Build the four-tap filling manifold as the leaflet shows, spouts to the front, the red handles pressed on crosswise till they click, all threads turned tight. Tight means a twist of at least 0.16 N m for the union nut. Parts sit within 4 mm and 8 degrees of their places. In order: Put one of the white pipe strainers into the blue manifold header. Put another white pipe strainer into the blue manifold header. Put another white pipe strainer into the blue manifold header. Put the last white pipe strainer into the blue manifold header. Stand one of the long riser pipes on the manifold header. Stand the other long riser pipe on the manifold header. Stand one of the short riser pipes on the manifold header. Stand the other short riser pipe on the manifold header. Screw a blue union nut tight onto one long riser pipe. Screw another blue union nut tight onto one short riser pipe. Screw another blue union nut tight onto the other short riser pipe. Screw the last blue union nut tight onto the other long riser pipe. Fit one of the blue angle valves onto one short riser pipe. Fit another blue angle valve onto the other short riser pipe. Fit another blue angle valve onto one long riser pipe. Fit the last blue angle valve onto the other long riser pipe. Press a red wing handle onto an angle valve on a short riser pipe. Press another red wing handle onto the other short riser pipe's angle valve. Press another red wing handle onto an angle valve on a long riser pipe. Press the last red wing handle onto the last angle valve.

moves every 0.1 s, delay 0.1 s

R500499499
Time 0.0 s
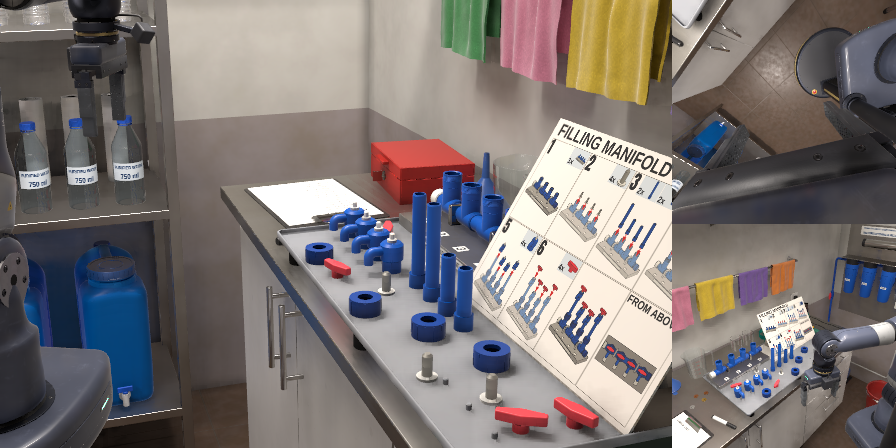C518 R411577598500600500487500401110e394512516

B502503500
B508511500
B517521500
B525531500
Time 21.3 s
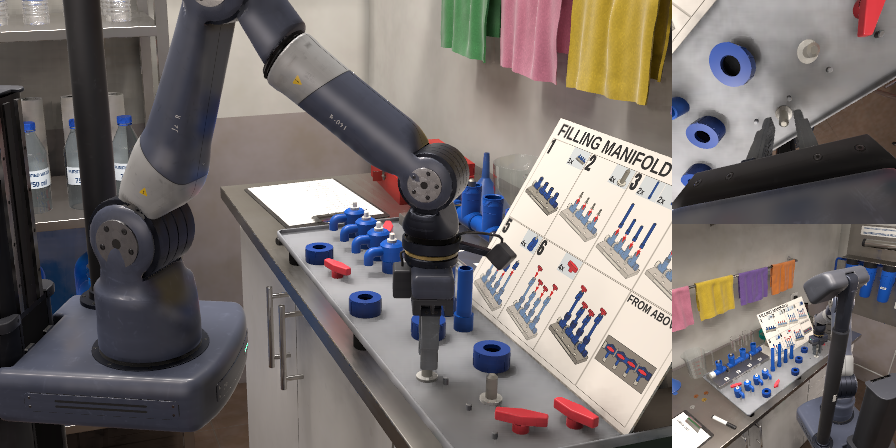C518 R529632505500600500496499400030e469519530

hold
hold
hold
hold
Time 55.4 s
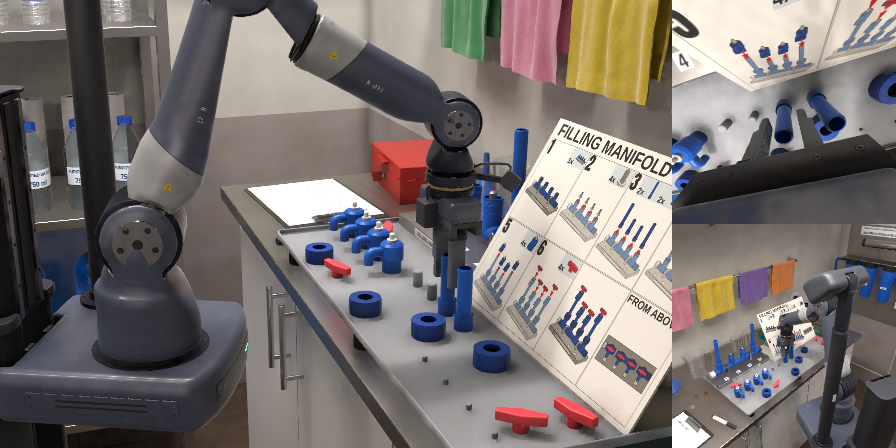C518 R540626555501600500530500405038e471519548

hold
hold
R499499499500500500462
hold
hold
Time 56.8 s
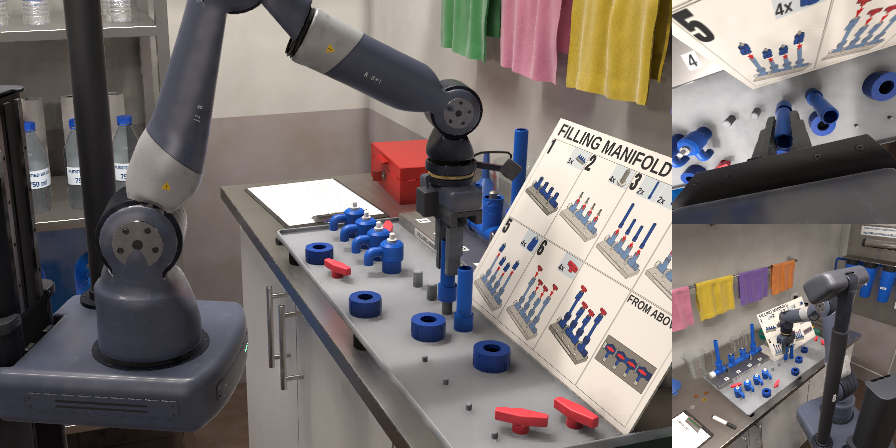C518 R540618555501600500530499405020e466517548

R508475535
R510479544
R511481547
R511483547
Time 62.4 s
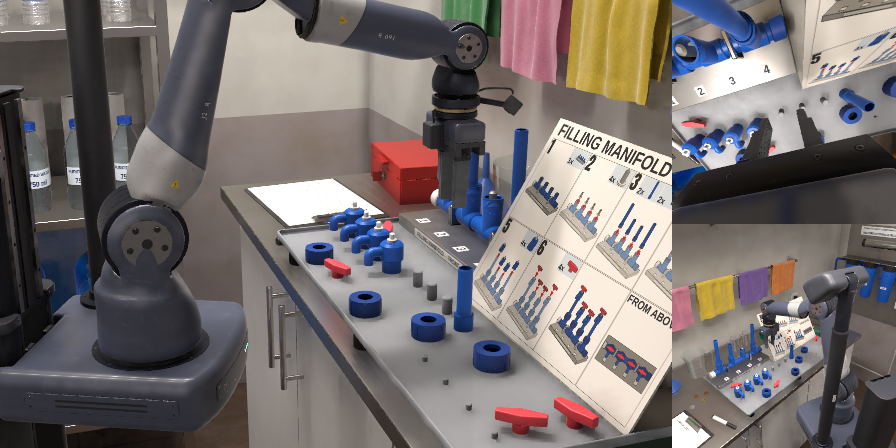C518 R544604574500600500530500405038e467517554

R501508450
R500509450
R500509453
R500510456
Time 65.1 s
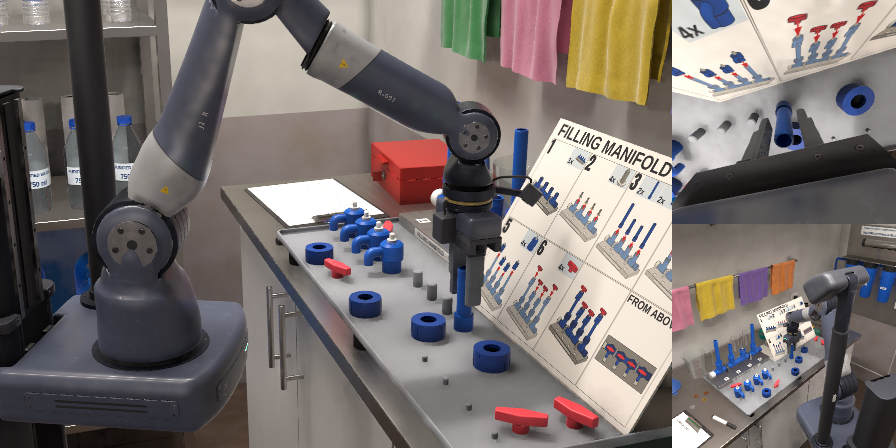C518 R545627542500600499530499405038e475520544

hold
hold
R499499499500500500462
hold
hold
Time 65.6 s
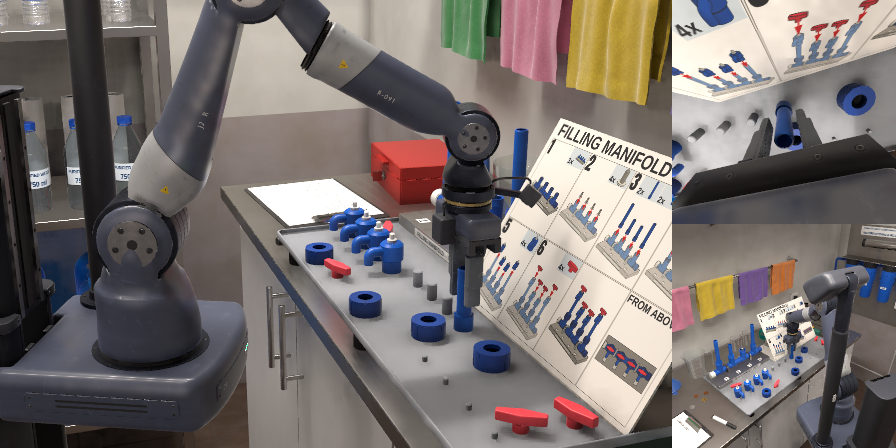C518 R545627542500600499530499405027e475520544

R500500500
hold
R499500500
R499495500
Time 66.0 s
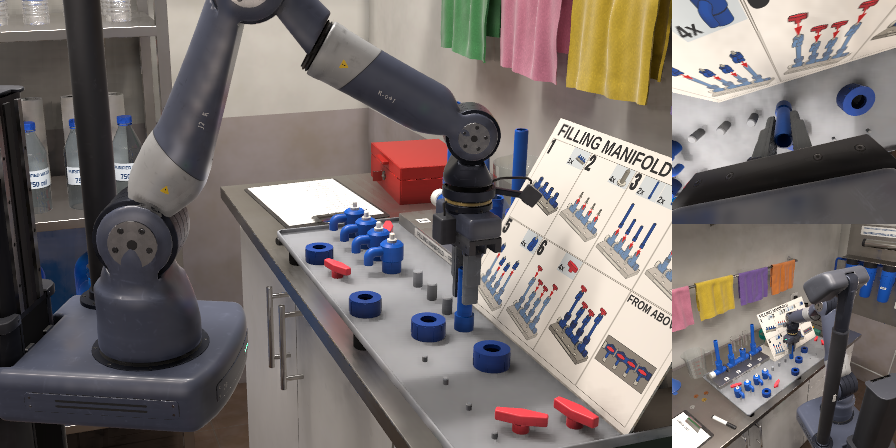C518 R545626542500600499530499405020e475520544

R499485499
R499476499
R499471499
R502468510
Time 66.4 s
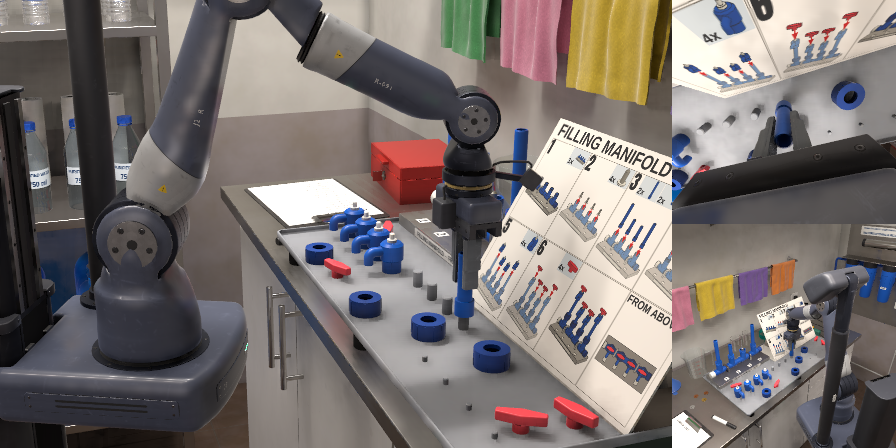C518 R545618542501600499530499405020e470518544

R506468527
R509471542
R510474548
R510477549
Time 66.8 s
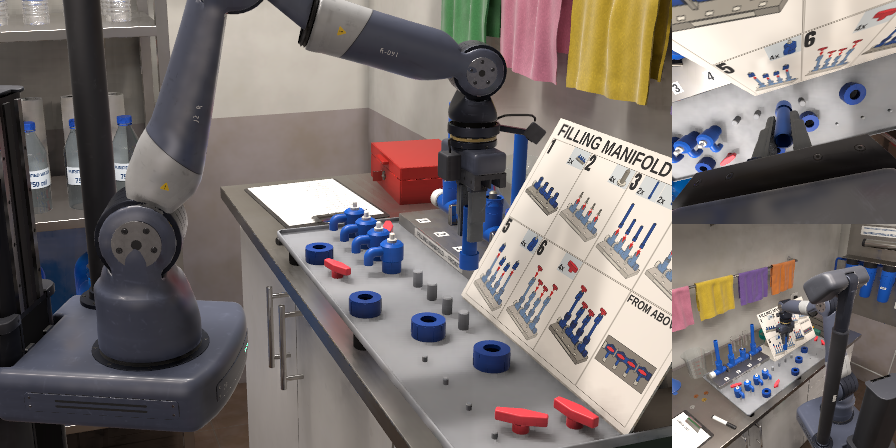C518 R548605557500600499530499405020e469518549

R511478551501500500500
R512480551
R513481551
R514483552
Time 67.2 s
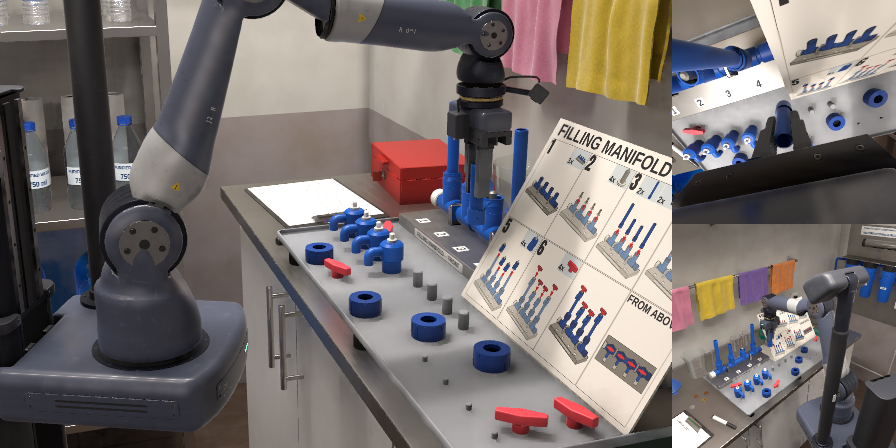C518 R554596580500600499530499405020e474521557

R515486551
R516491550
R517495549
R516501544
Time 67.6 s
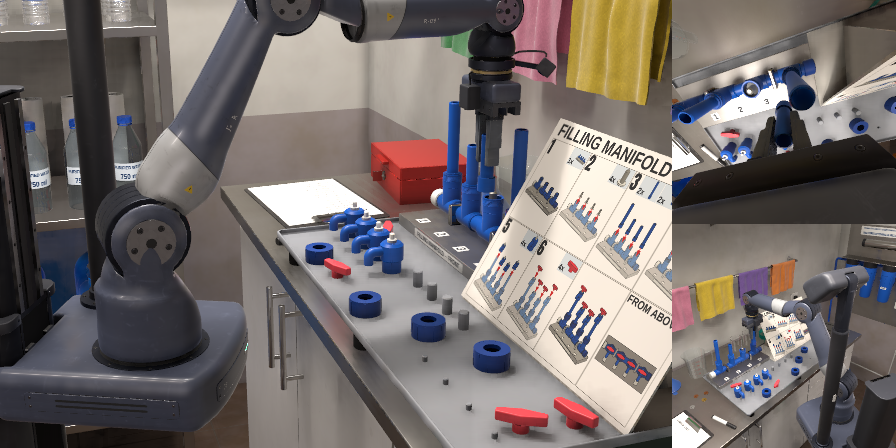C518 R562592602500600499530499405020e485529568

R512507533501500500500
R507508520
R502504508
hold
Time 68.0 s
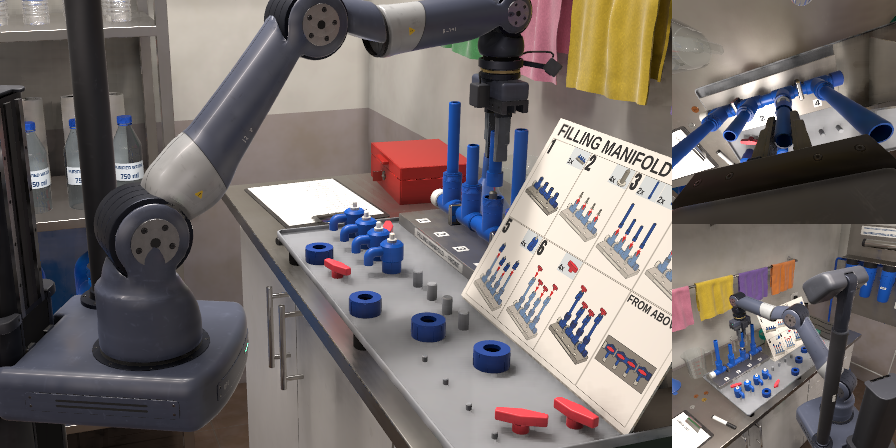C518 R566595612500600500530500405020e490536574

hold
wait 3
R499499498
R499499497
hold
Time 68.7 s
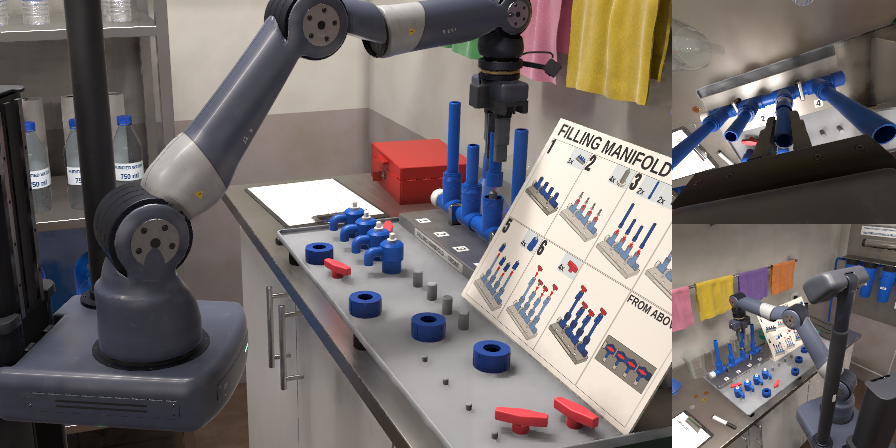C518 R566595612500600500530500405020e490535573

hold
hold
R498504500
R497508500
R498509500
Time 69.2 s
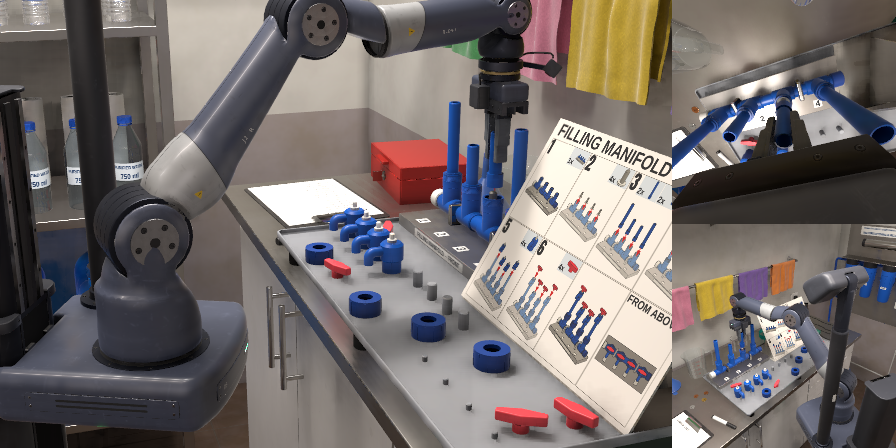C518 R565596612500600500530500405020e490535573

R499507499
R500507499
R501508499
R500509499
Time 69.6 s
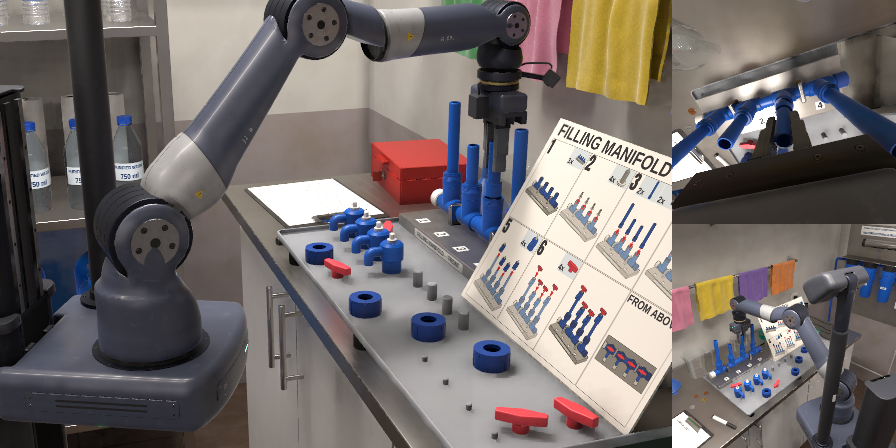C518 R566600612500600500530500405020e490536574

R499509499
R499508499
R499508499
R499505499
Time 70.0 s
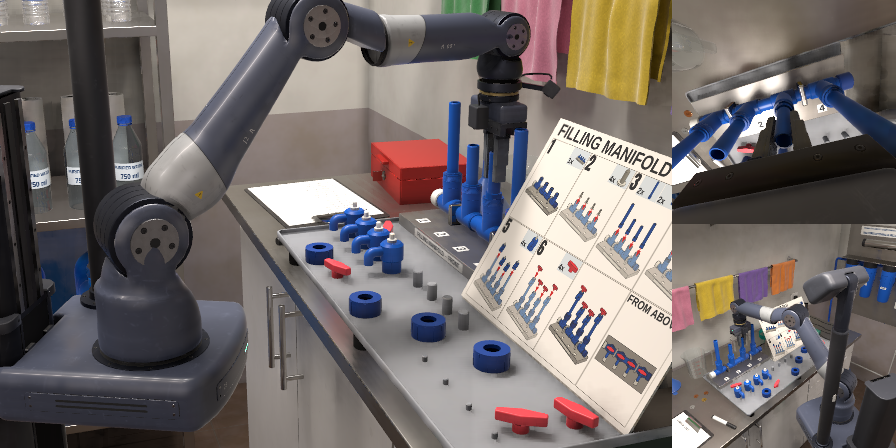C518 R566604612500600500530500405020e491536574

hold
hold
R499500499500500500540
R499500499500500500540
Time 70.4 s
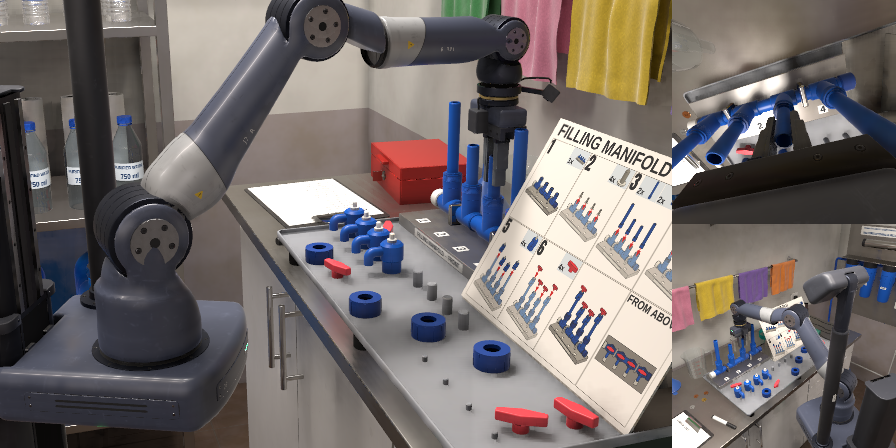C518 R566605612500600500530500405020e491536574

R499500499500500500540
R499499499500500500533
hold
hold
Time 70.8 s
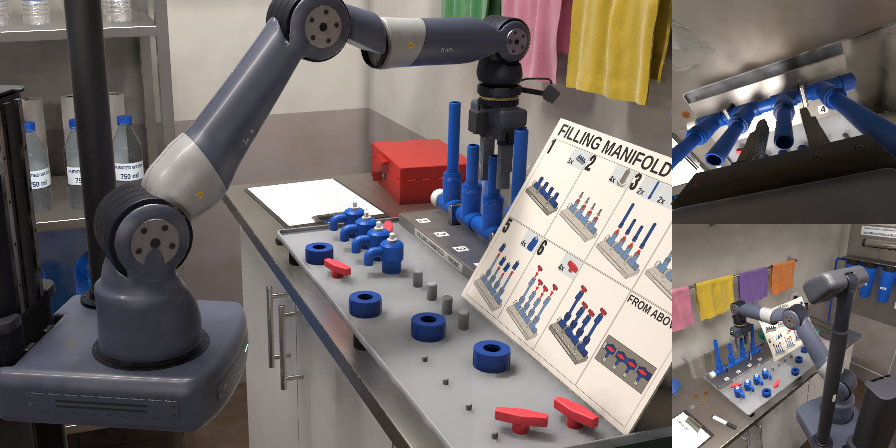C518 R566605612500600500530500405056e491536574

hold
hold
R493493497
R484481494
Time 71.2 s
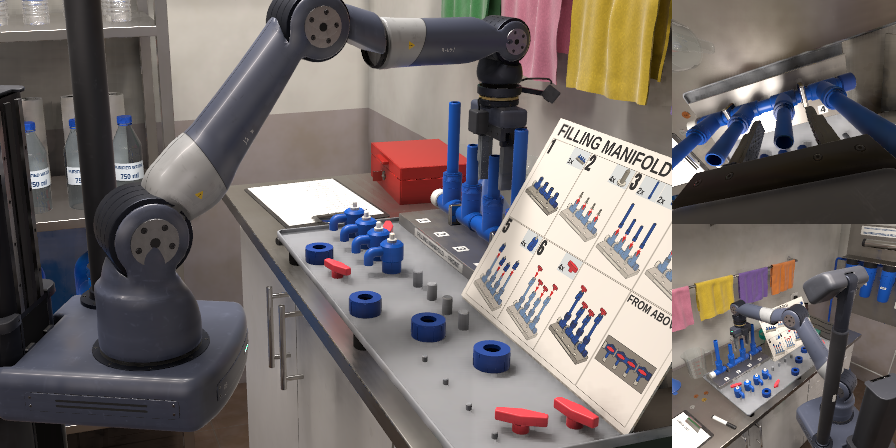C518 R565604612500600500530500405062e490535573

R472475493501500497500
R460478495503502492500
R453483497504503488500
R450486499504503485500
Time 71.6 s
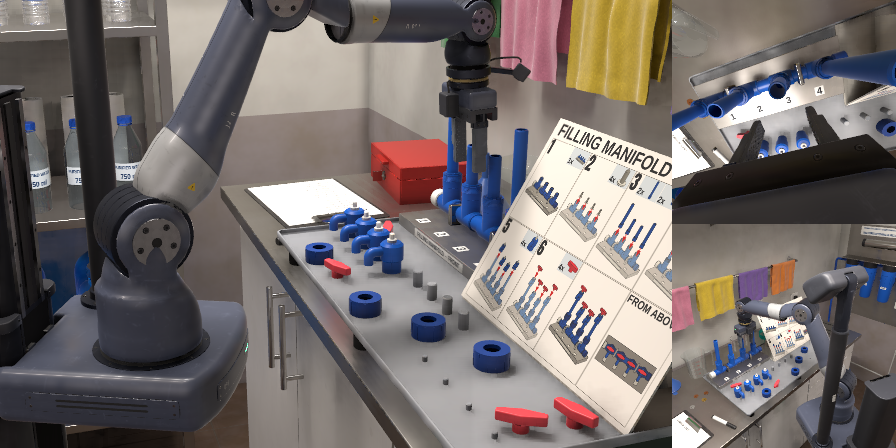C518 R549595610511599503528500404062e471521566

R451489499504504484500
R450490499505504483500
R452492498505504483500
R452492498504504484500
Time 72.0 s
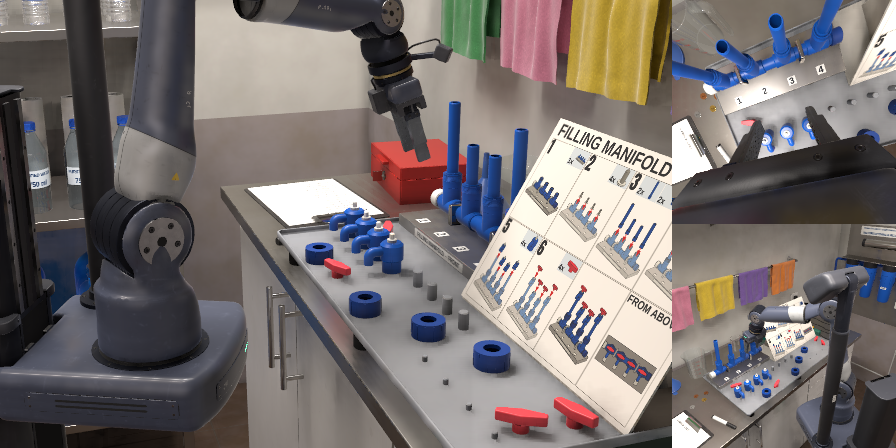C518 R529591611536593508522500403062e445512554

R452492498504504484500
R451492498504503483500
R451492498503503484500
R453493498503504486500
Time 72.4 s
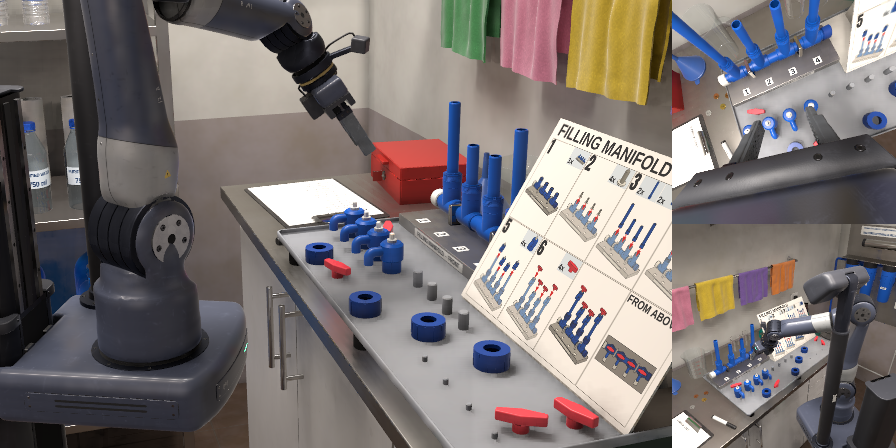C518 R507588610559580510517500402062e430511538

R460497498502503489500
R467500498501502491500
R479501498501502495500
R491501499
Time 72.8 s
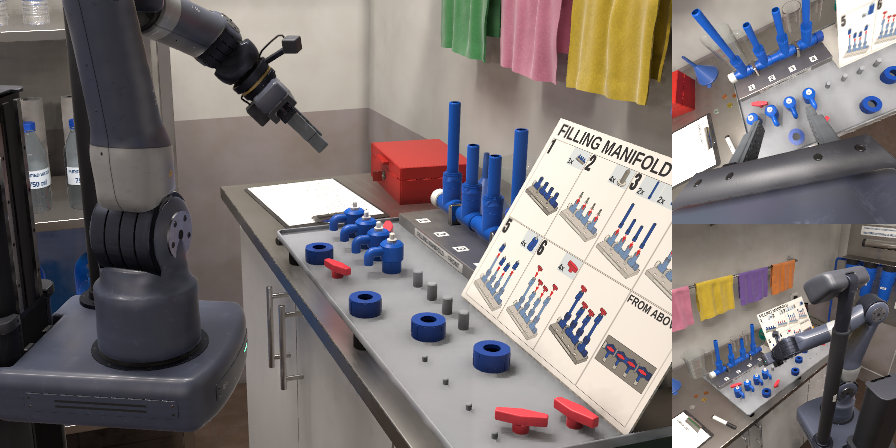C518 R493587610570570510514500401062e430512530

R499501499500501500500
hold
hold
R500501499
R500506499e500506500
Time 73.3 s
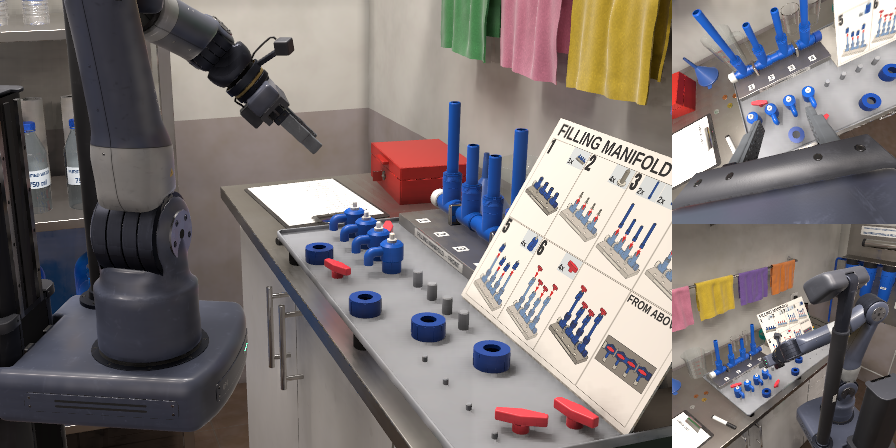C518 R492587610570570510513500401062e430512530

R500512500e500514500
R500518500e500520500
R500523499e500521501
R500527499e501521503
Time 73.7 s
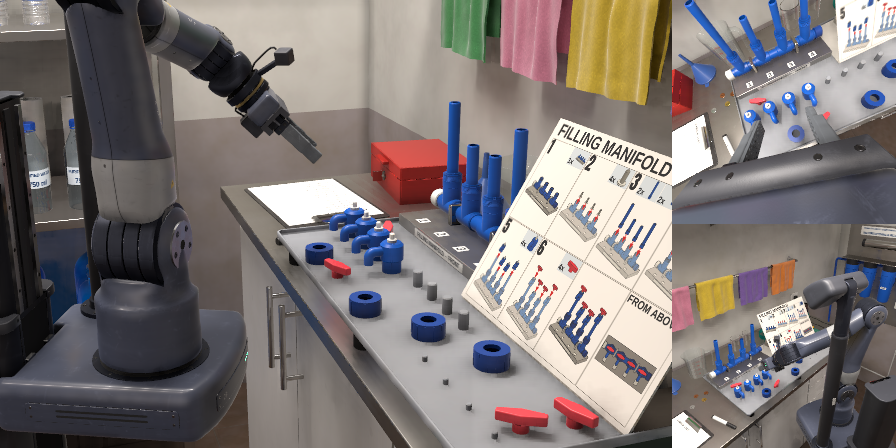C518 R492594610570570509513500401062e430519530

R501525499e500521502
R500522499e500521500
R500520499e500520500
R500520499e500520500
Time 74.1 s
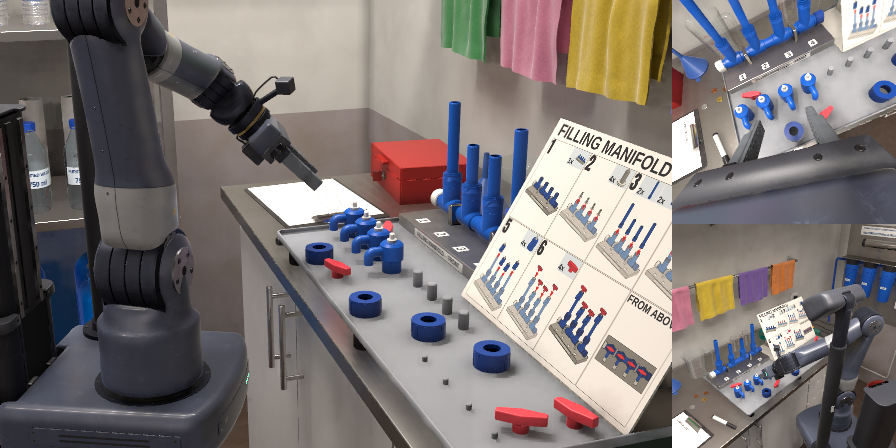C518 R492605610570570509513500401062e430528531

R500520499e500521500
R500519499e500521499
R500519500e500520500
R500519499e500521500
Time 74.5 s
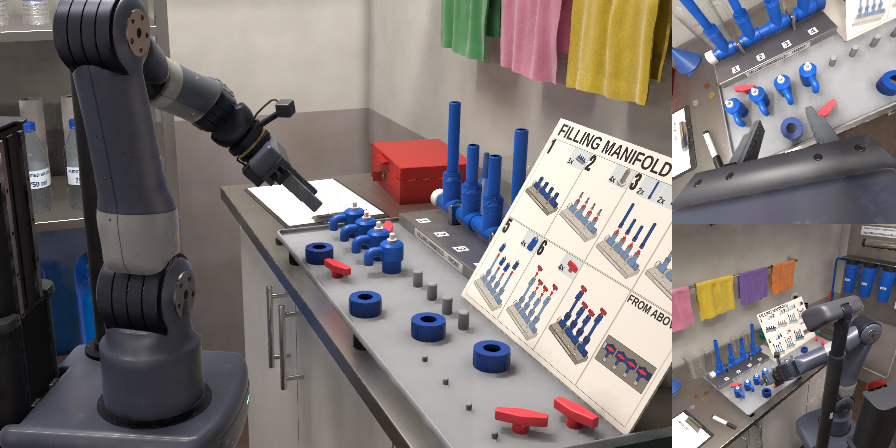C518 R492613610570570509513500401062e430537531

R500520499e500521500
R500520499e500520500
R500517500e500520499
R500511500e499519497
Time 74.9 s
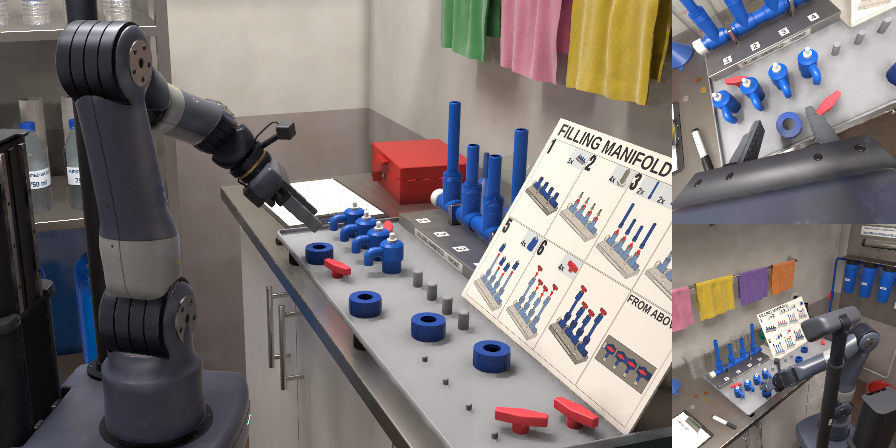C518 R492622610570570509513500401062e430546531

R500505499
hold
hold
hold
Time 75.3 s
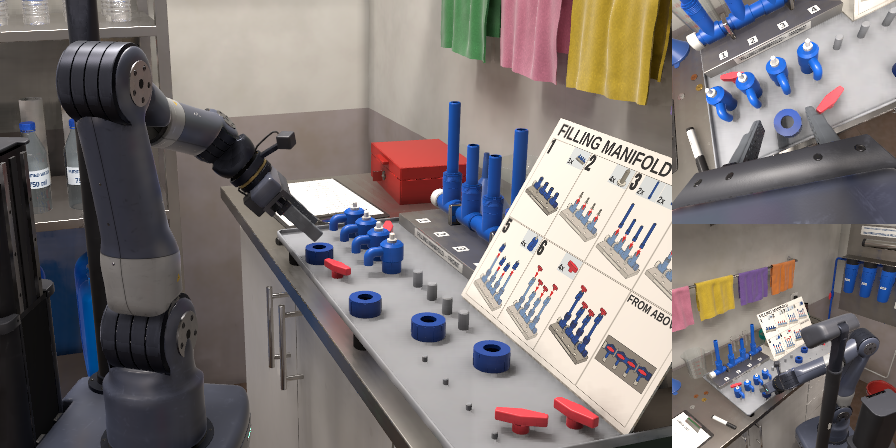C518 R492624610570570509513500401062e430549530

hold
R505513500
R508525501
R507524500
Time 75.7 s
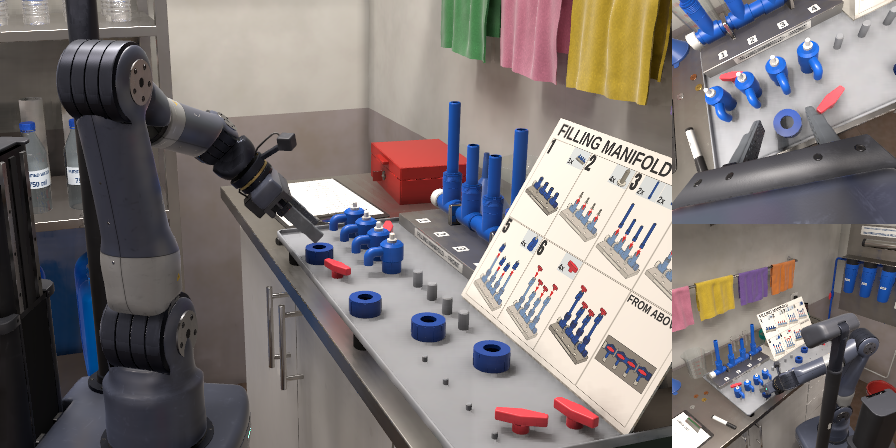C518 R494628610570570509513500401062e431548534

R504516499
R502508499
hold
R500500500500500501500
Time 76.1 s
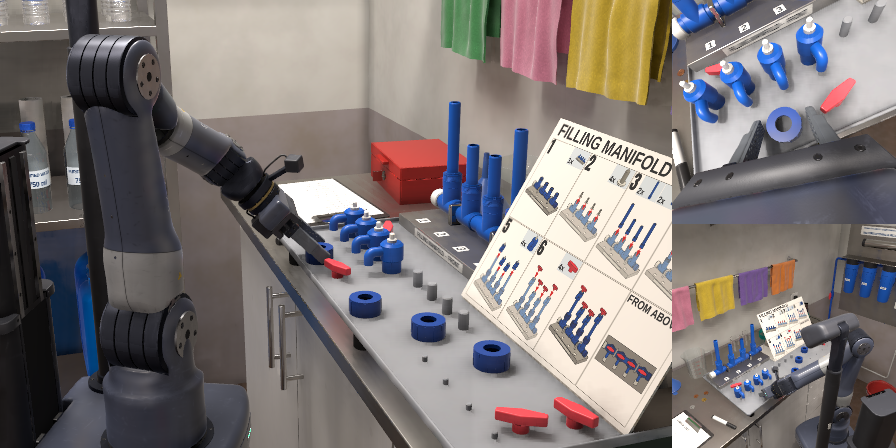C518 R495634611570570509513500401062e432548537

hold
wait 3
R501500499
hold
R501500500
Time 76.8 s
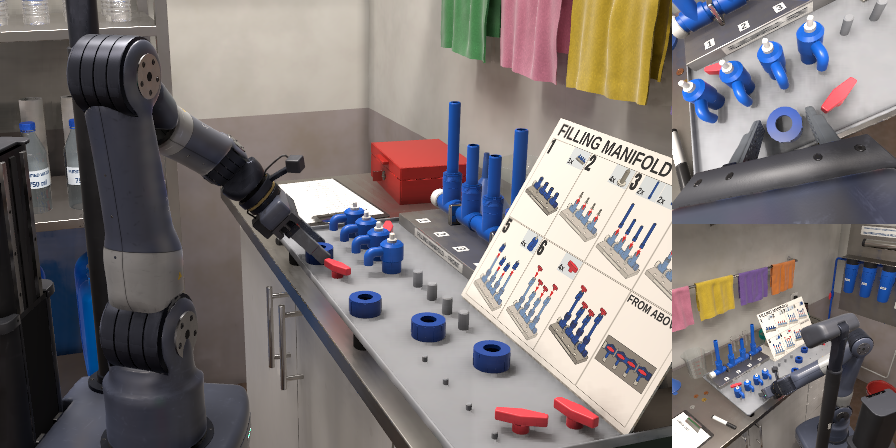C518 R496634611570571509513500401062e432548537

hold
hold
R500500499
R500500499500500500460
R500500499500500500460
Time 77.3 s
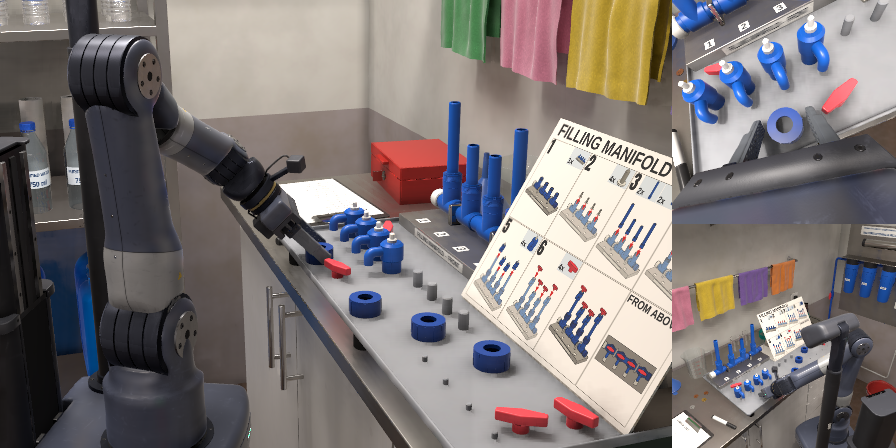C518 R496634611570571509513500401062e432548537

R500500499500500500460
R500500499500500500460
R500500499500500500490
R500500499500500500490
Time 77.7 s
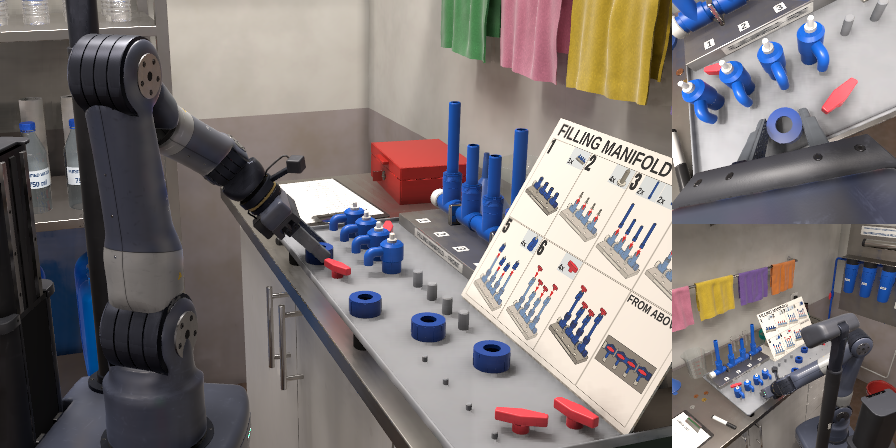C518 R496634611570571509513500401045e432548537

R500495499500500500490
R500487500
R506475504
R515464510
R523459515
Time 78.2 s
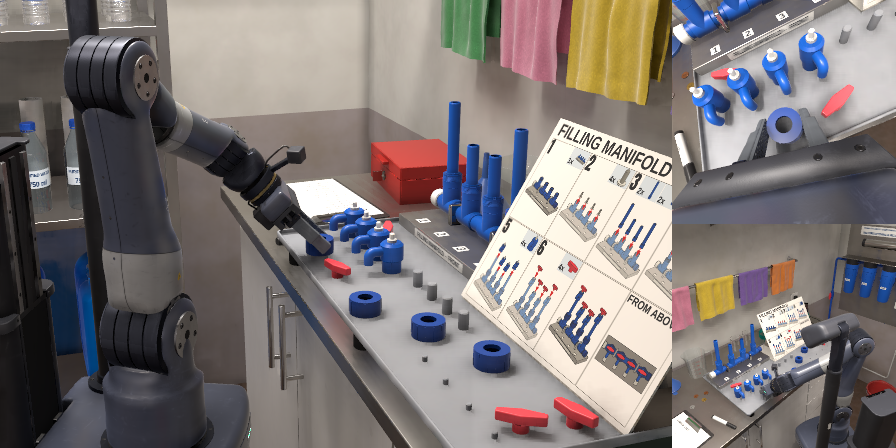C518 R497626612570571509513500401045e431548535

R526458517
R528457519
R528459519
R529459519
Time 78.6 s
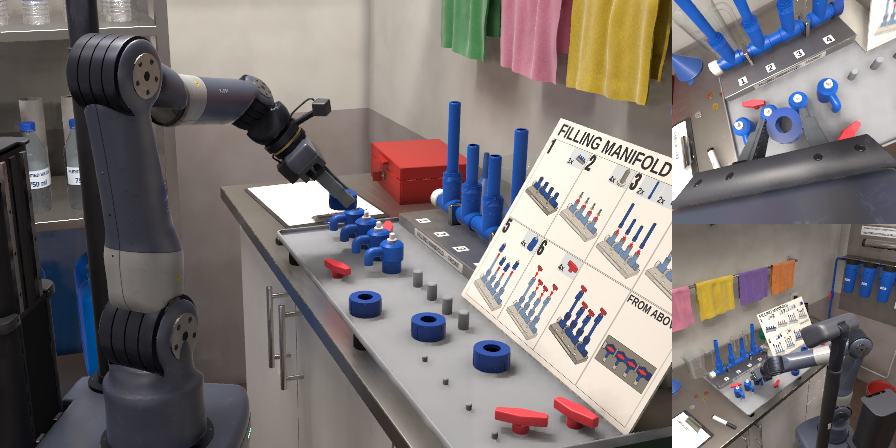C518 R509608620569571509513500401045e433548542

R529460519
R529459519
R529461519
R531461520
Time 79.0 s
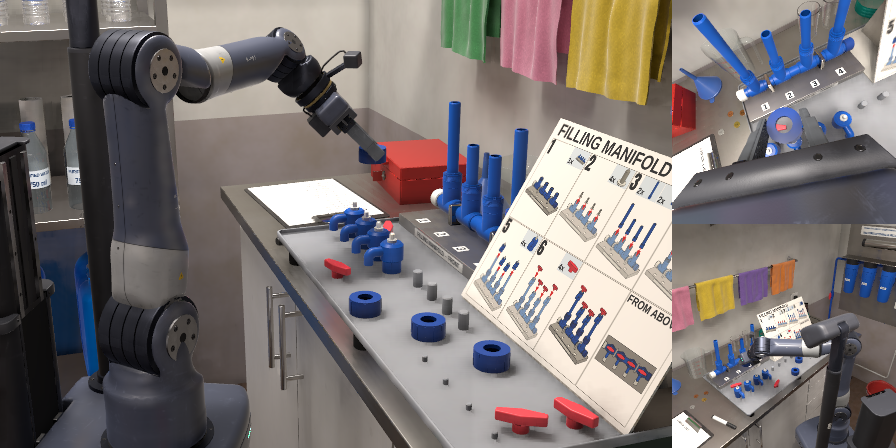C518 R521590628569571509513500401045e438548552

R532464521
R535466522
R536470523
R538476525
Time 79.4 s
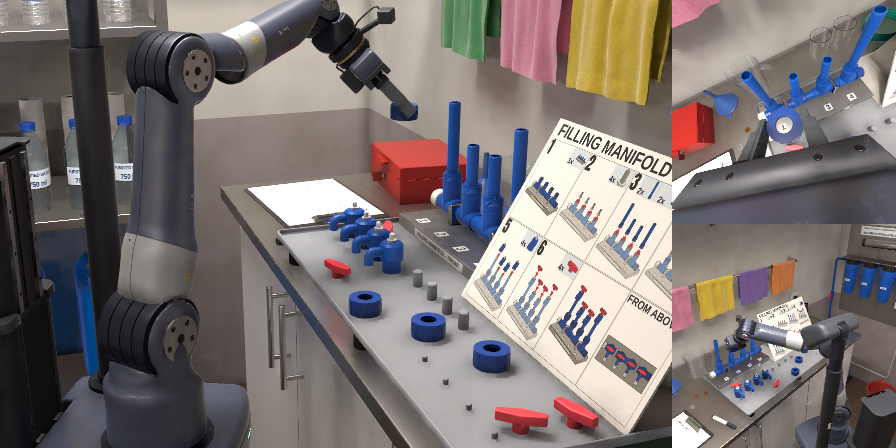C518 R536575638569572509513500401045e450551567

R540484526
R536495522
R529503517
R518505510
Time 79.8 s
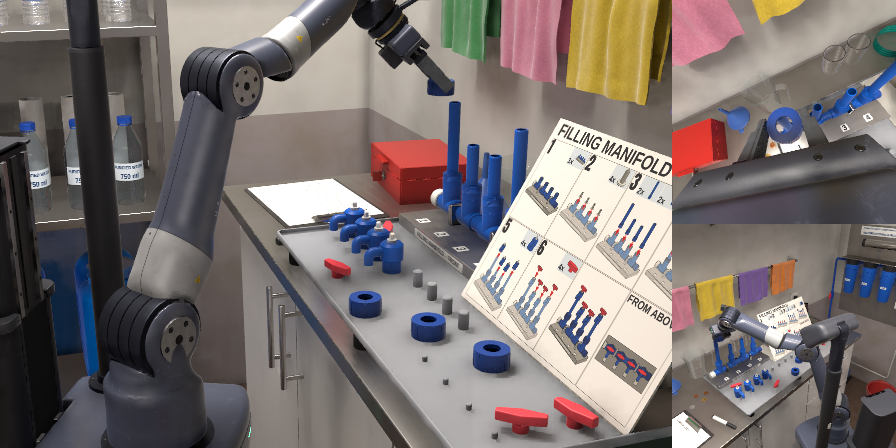C518 R552571648569572509513500401045e464561582

R507502504
R501500500
hold
hold
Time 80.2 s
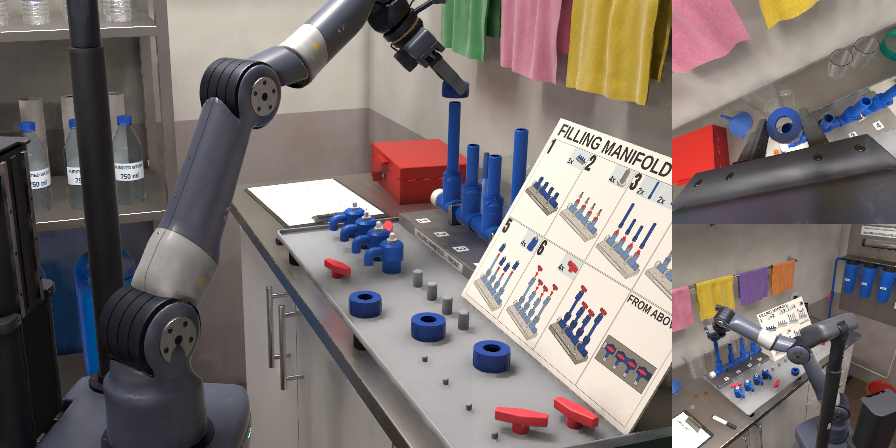C518 R555572650570571509513500401045e465562583

hold
hold
R498499498
hold
R499498499
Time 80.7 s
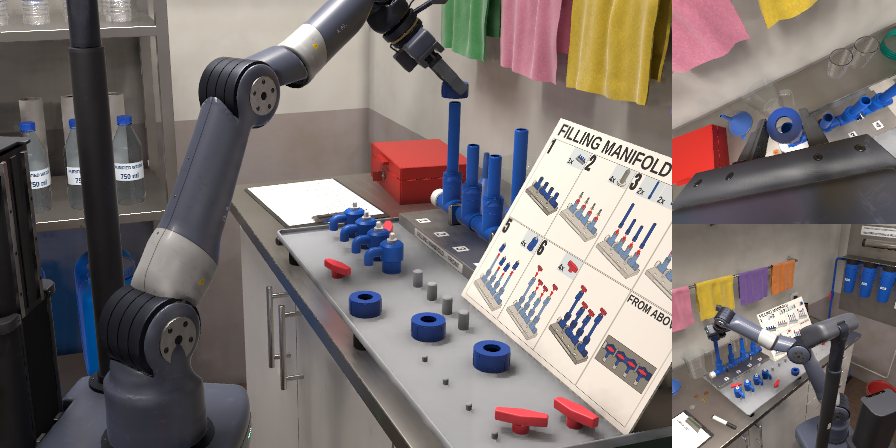C518 R555572650570571509513500401045e465562583

hold
hold
R499508499
R499515500501500499500
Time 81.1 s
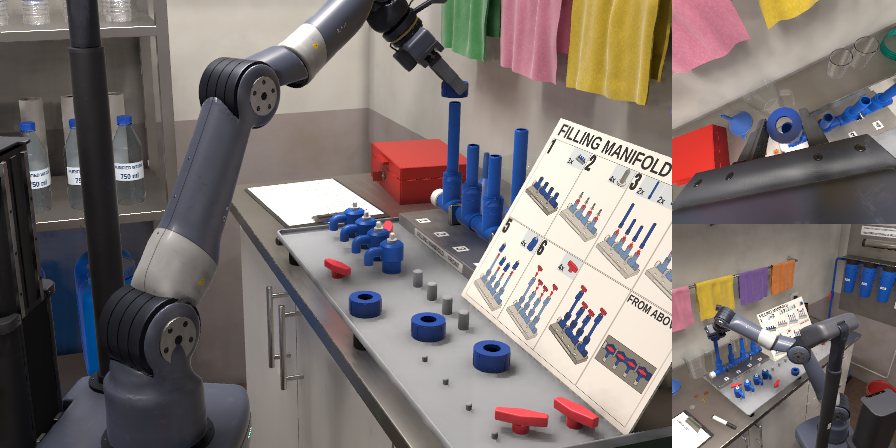C518 R555573650570571509513500401045e465561583

R499515500
R499512499
R499511499
R500510499
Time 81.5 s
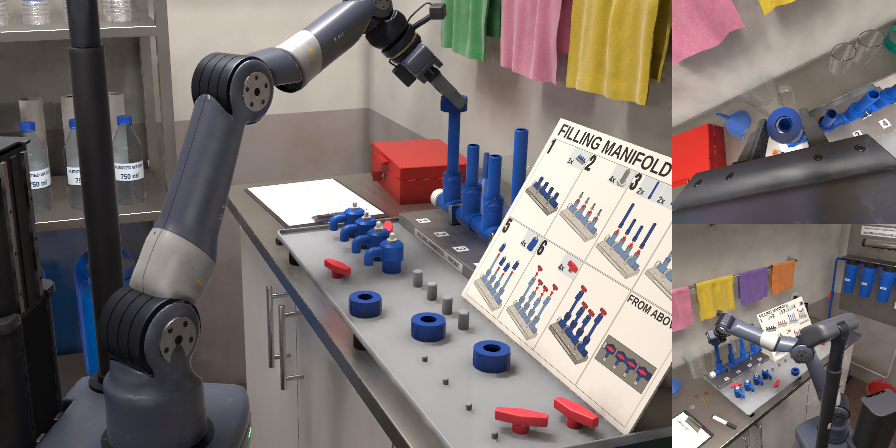C518 R555580650570571509513500401045e463560581

R499505499
R499501498
hold
hold
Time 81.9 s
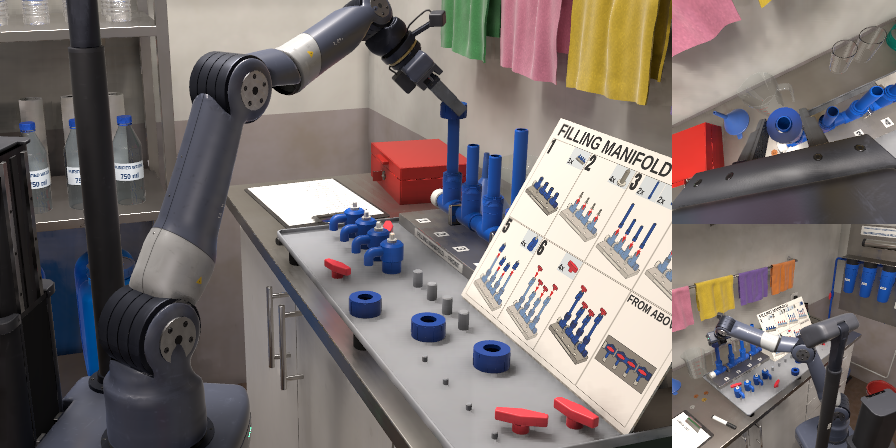C518 R555581650570571510513500401045e462559580

R500515499
R500531499
R500537499
R499536499
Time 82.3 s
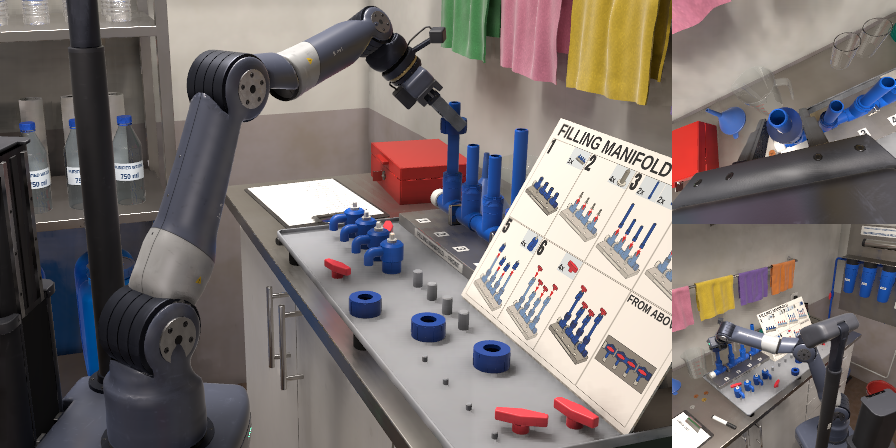C518 R555592650570570510513500401045e461558579

R499536498
R499534498
R499526499
R499517499
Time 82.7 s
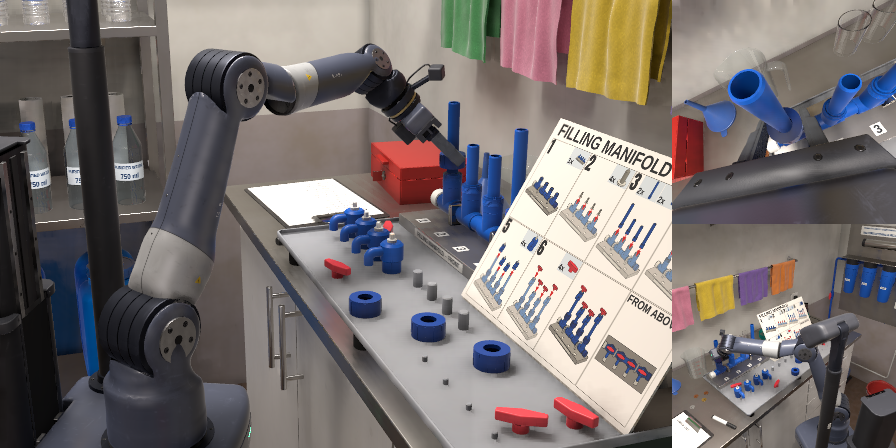C518 R555606650570570510513500401045e461558579

R499511499
R499508498
hold
R498502498
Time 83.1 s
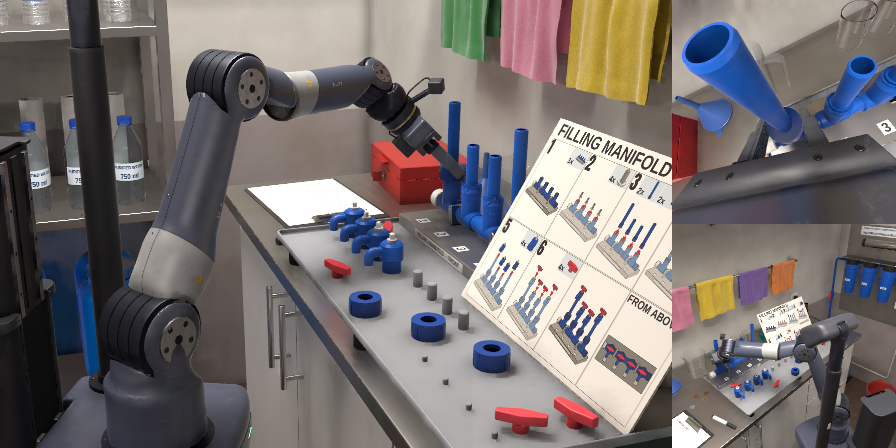C518 R556609650571570510513500401045e461558579

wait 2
R497505498501500493510
R495507497502500486505
R493507497502500483500
R497506497502500484500
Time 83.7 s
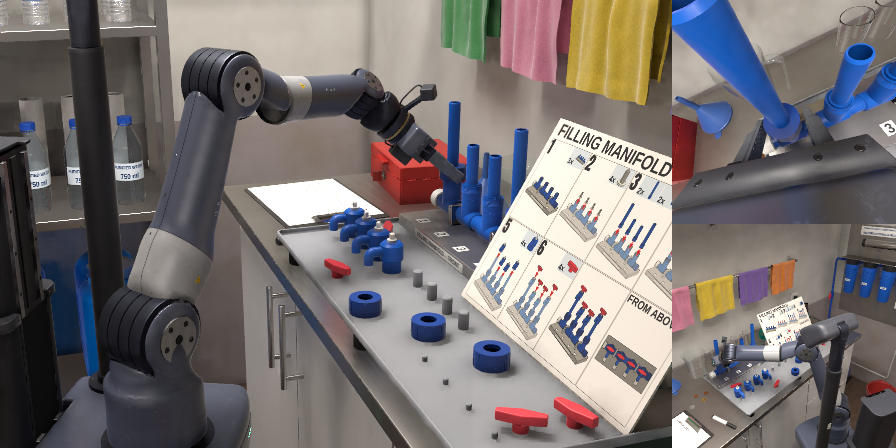C518 R554612650580560511513500401050e458557577

R518504499502500490500
R538501501
R531500505
R507500507
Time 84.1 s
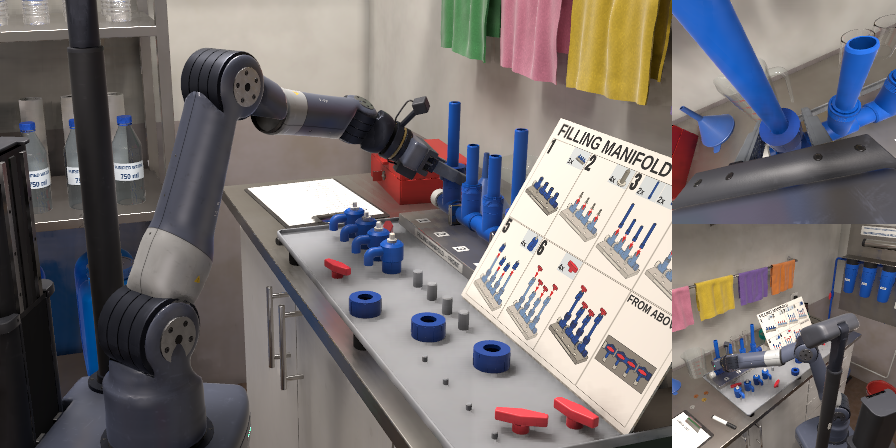C518 R563613651586549512514500401051e463560581

R478498503
R460499496
R468498491
R492499489
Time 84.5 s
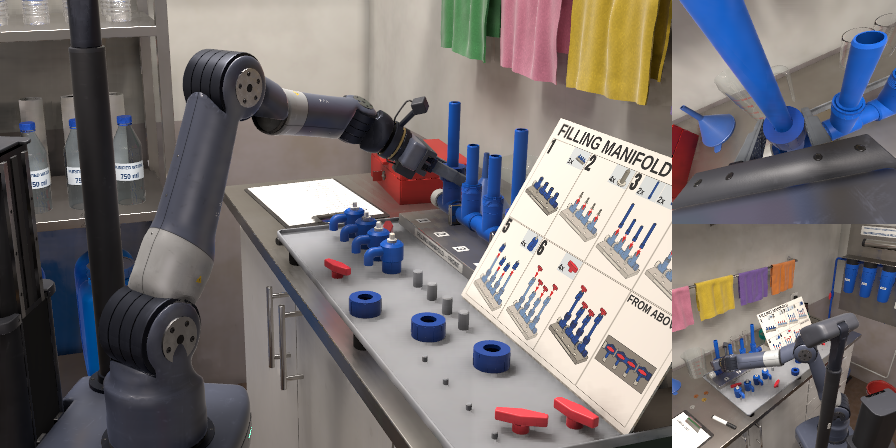C518 R554613651586549512513500401050e457557578

R522499494
R540500501
R531500506
R508499507
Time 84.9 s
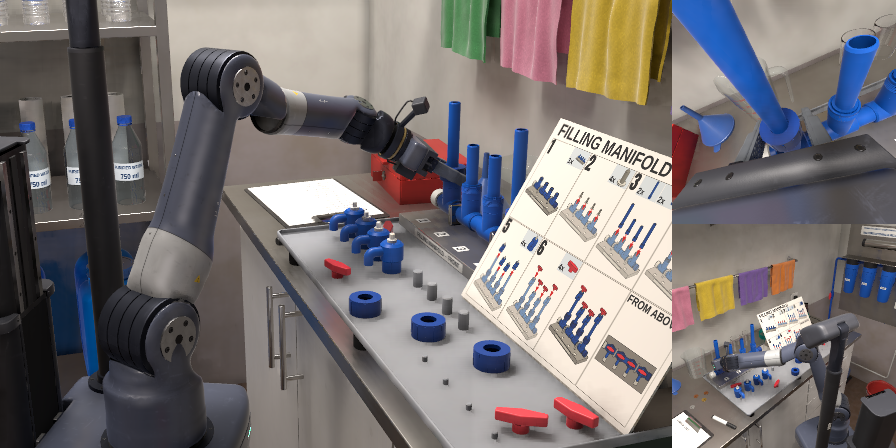C518 R563613651586549512514500401051e463560581

R478498503
R460499496
R469499491
R492499489
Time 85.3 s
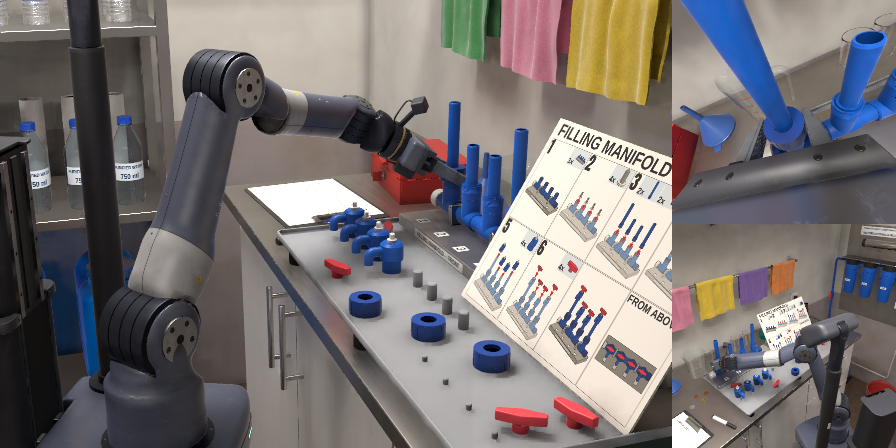C518 R554613651586549512513500401050e457557578

R521499495
R540499501
R532500506
R507499507
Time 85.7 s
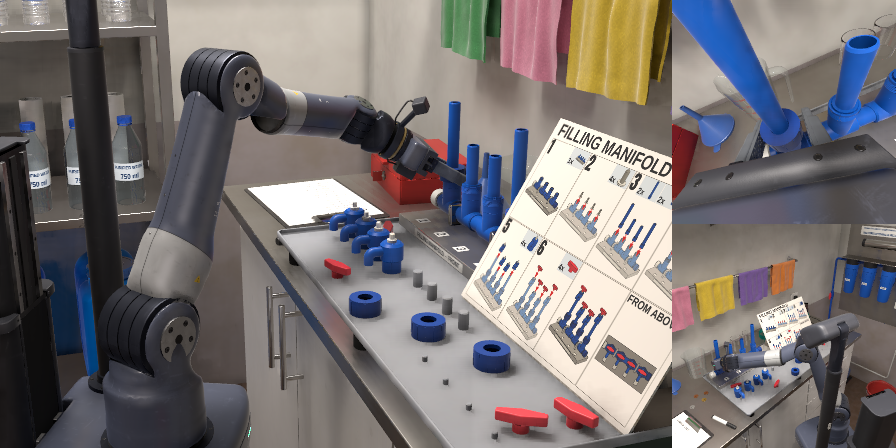C518 R563613651586549512514500401051e463560581

R478498503
R460499496
R468499491
R491499489
